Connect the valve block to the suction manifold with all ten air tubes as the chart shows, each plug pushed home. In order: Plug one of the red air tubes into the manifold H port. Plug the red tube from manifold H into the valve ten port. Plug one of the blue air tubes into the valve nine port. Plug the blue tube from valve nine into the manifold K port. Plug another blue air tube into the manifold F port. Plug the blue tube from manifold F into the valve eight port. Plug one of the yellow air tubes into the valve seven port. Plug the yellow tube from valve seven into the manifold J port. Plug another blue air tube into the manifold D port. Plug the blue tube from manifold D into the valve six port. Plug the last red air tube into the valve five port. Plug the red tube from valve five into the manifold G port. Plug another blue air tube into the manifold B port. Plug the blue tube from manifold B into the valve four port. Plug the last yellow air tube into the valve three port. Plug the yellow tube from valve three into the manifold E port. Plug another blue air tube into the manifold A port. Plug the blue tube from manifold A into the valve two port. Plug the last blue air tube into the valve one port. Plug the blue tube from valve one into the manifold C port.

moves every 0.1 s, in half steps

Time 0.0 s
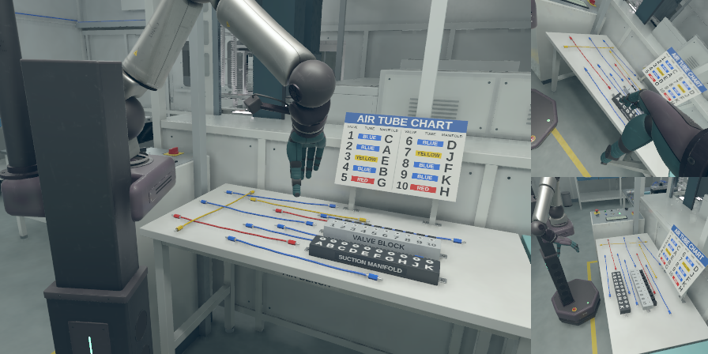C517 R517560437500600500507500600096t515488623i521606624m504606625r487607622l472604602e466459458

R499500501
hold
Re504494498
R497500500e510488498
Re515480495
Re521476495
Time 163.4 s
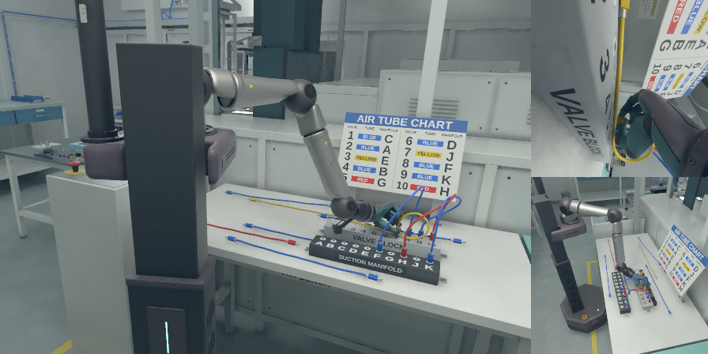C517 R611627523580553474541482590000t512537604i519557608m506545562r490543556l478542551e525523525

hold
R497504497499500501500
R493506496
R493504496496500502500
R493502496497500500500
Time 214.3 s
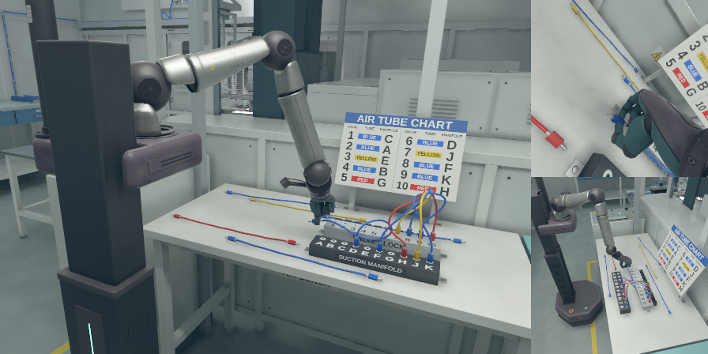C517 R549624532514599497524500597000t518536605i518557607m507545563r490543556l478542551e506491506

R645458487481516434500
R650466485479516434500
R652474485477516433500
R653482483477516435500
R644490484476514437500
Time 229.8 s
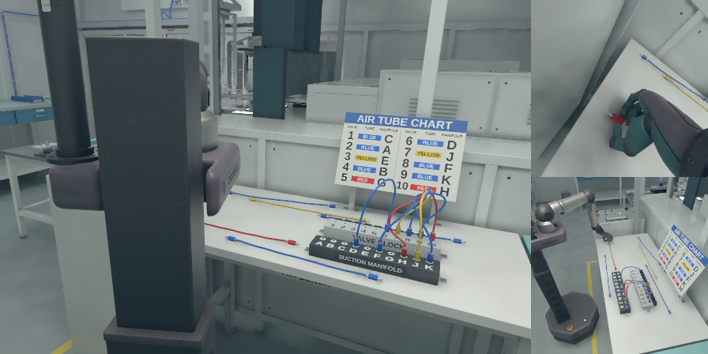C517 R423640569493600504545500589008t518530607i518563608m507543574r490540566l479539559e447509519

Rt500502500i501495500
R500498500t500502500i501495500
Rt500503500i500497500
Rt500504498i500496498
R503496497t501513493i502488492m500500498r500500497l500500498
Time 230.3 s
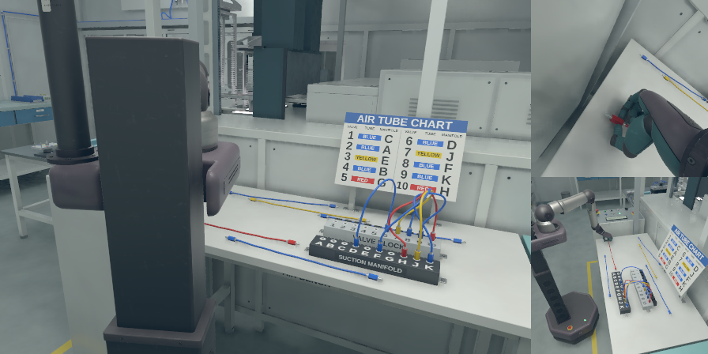C517 R422640569493600504545500589004t518532607i518559608m507543574r490540566l479539559e447509519

R503490497t503521487i505480486m500500497
R503478497t503522486i505480485m500500497r500500497l500500497
R501466499t503523486i505479485m500500497r500500497
R501462499t503522487m500500497r500500497l501501498
R501464499i505478485m500500497r500500497l501501498
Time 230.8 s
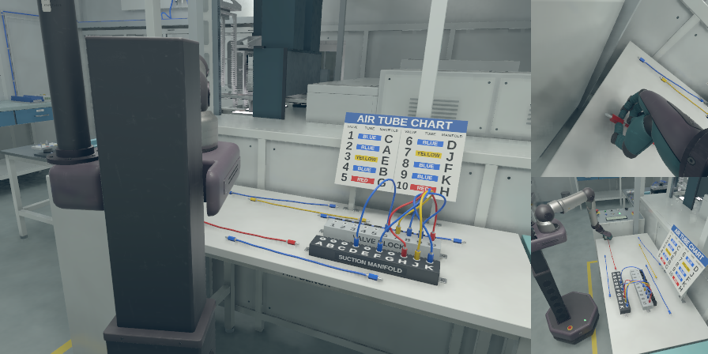C517 R422636569493600504545500589000t518535605i519557607m507543569r490540561l479540555e448505519

R501476499m500500497r500500497l500501498
R501486499
Rt503522486m500500497r500501497l500500498
hold
Rm500501497l500501498
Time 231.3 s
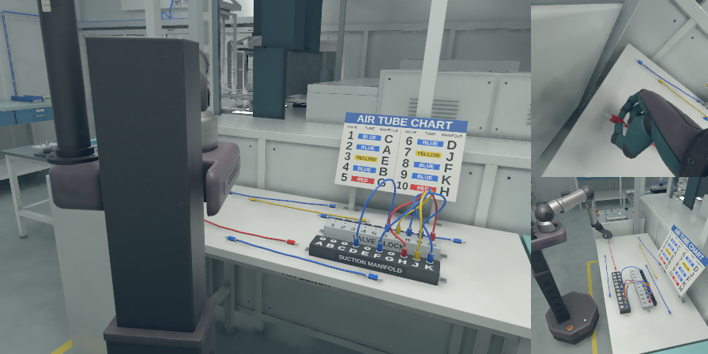C517 R422633569493600504545500589000t518535606i519557608m507543565r490540558l478541553e448502518

hold
R507492498i505478483r500501499
R512482495500502500500
R525466493500506500500
R536448489500510500500m500501500r499502499
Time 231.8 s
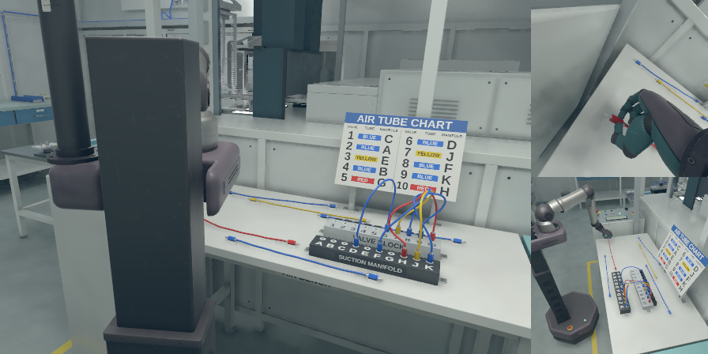C517 R424630568493600504546500589000t518535606i519557608m507544563r490541556l478542551e449500518

R552430484499514499500
R565412481499518499500
R579398477499522499500
R591390474499524499500e555396463
R598386472497526497500e557394454
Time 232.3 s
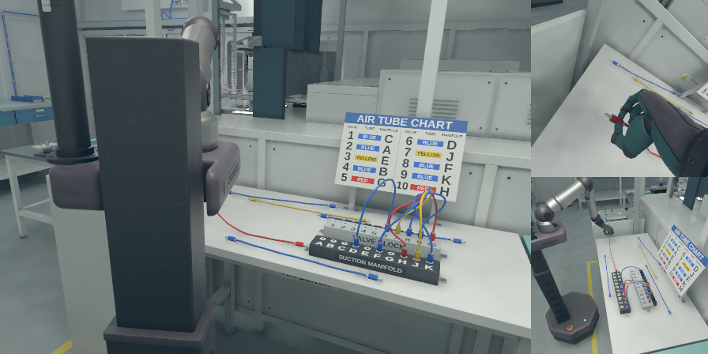C517 R438612565494600504557500582001t518535606i519557608m507545563r490543556l478542551e457481513

R602386470497526497500
R606390469497524497500
R609394468497524497500
R612398468497524497500
R613400467497524497500
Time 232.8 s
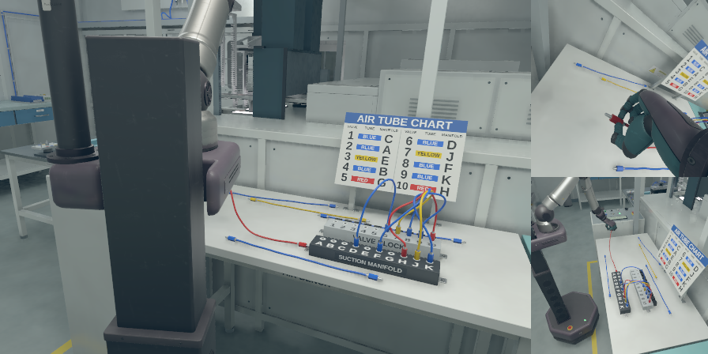C517 R458591559496600504570500571001t518535606i519557608m507545563r490543556l478542551e468460500

R616404467497524497500
R619406466497524497500
R621410466499524499500
R623412465497524500500
R623416465497524500500
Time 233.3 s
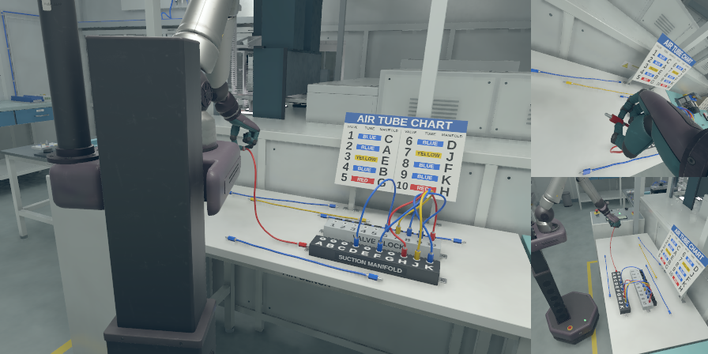C517 R486569552498600503583500556001t518535606i519557608m507545563r490543556l478542551e476445482

R624418463496524499500
R625422465497522497500
R625424465497522497500
R616432467499520499500
R603438469499518499500
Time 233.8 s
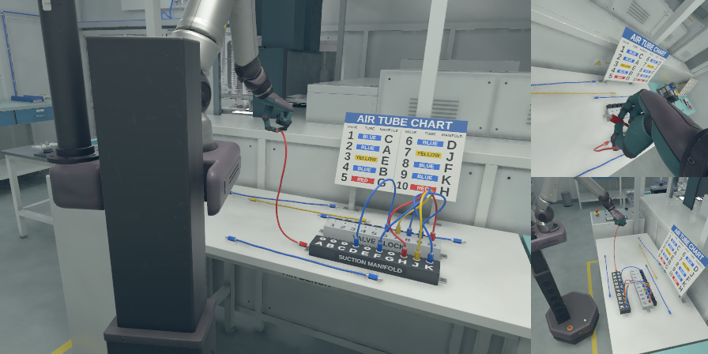C517 R513552545499600501591500541001t518535606i519557608m507545563r490543556l478542551e482438468

R584442475499514499500
R565444481499510499500
R542440486
R525440490500504500500
R510436495
